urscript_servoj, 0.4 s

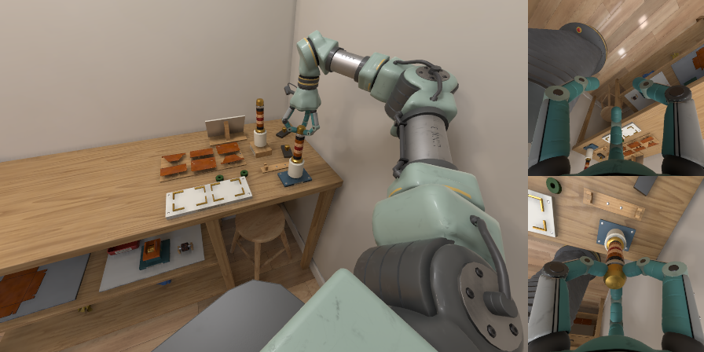R joints 118 65 -112 73 -120 119 -89, 486 -534 212, 0 0 -100, -57 -82 0, 25, tips 0 -21 132, 17 9 131, -17 11 132. L joints 113 63 -67 135 -107 144 85, 278 281 302, 0 0 -100, 50 87 0, 55, tips 0 36 146, 31 -18 146, -31 -17 146. Torso joints 365. Base. Head -39 42. Camera 90 -53 556, 58 -47 -67, -63 -78 0
servoj([2.0571, 1.1332, -1.9551, 1.2723, -2.0975, 2.0770, -1.5550]) # right
rq_move(211) # right
set_thumb([0.000, -0.021, 0.132]) # right
set_index([0.017, 0.009, 0.131]) # right
set_middle([-0.017, 0.011, 0.132]) # right
servoj([1.9639, 1.0923, -1.1758, 2.3485, -1.8762, 2.5112, 1.4814]) # left
rq_move(156) # left
set_thumb([0.000, 0.036, 0.146]) # left
set_index([0.031, -0.018, 0.146]) # left
set_middle([-0.031, -0.017, 0.146]) # left
set_torso([0.365])
set_base([0.000, 0.000, 0.0000])
set_head([-0.6759, 0.7292])

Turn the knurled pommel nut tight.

servoj([2.0074, 1.1516, -1.8702, 1.2911, -2.1545, 2.1164, -0.5420]) # right
rq_move(238) # right
set_thumb([0.000, -0.016, 0.129]) # right
set_index([0.011, 0.006, 0.128]) # right
set_middle([-0.010, 0.004, 0.127]) # right
servoj([1.9593, 1.0938, -1.1747, 2.3523, -1.8760, 2.5073, 1.4850]) # left
set_torso([0.366])
set_base([0.000, 0.000, 0.0001])
